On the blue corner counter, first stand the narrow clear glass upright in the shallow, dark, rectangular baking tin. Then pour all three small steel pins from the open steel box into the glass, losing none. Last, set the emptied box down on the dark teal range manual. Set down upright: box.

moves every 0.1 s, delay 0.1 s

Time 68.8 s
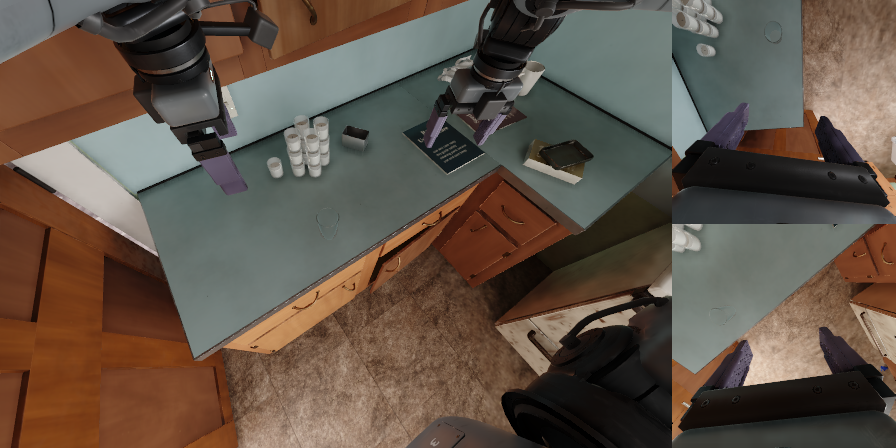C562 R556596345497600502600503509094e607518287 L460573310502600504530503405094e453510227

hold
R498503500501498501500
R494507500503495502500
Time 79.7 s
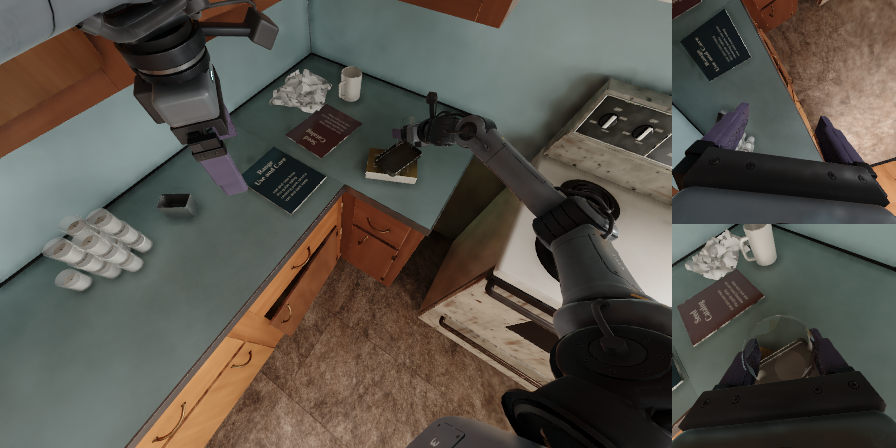C561 R557655421477563574595500530069e609610303 L461573311502600504529503404094e452510228

R492511487
R493518488
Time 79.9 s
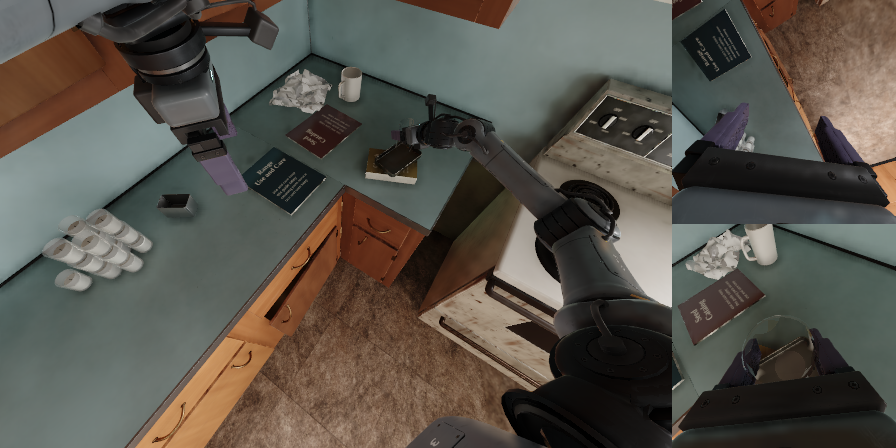C561 R556657419477562575595500530069e609611302 L461573311502600504529503404094e452510228

R496519494
R498518497
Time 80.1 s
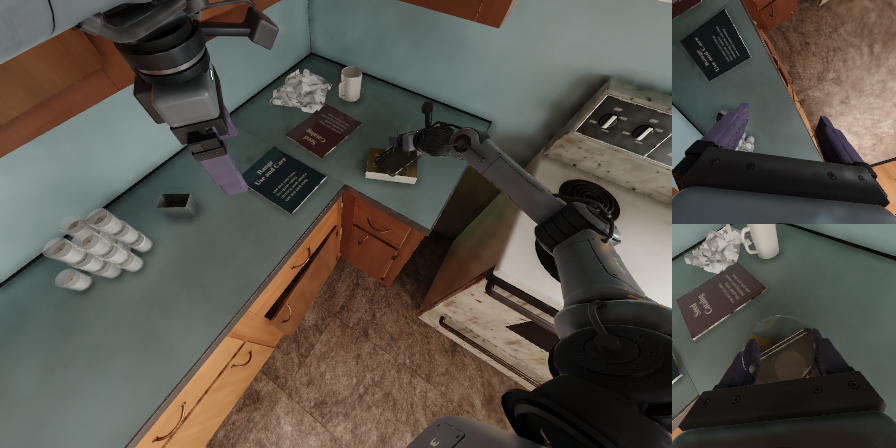C562 R554661417477562575595500530069e610612300 L461573311502600504529503404094e452510228

R500515499
R500511500
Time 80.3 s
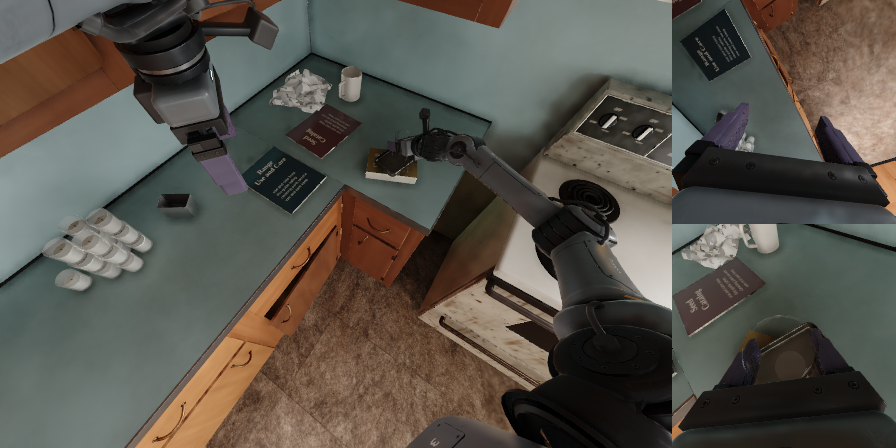C562 R554665417477562575595500530069e610613300 L461573311502600504529503404094e452510228

R500508500
R500508499
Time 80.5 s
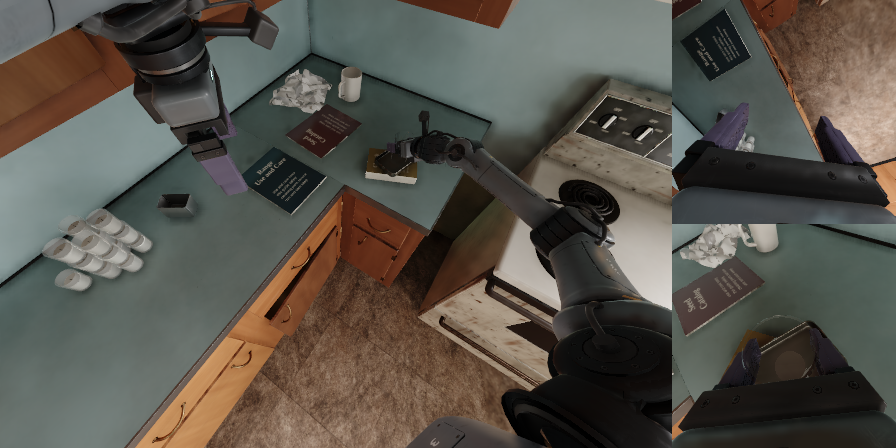C561 R554666417476562575596500530069e609614300 L461573311502600504529503404094e452510228

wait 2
R500509498499500499525
hold
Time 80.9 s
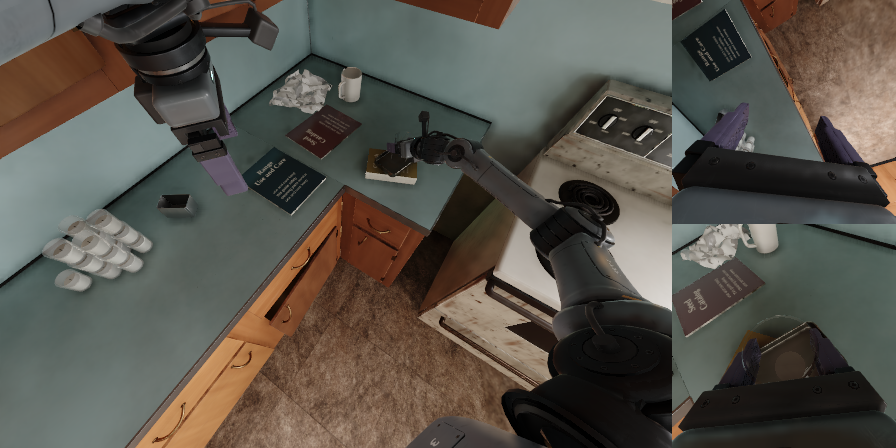C561 R554666417476561575596500530069e609614299 L461573311502600504529503404094e452510228

hold
hold
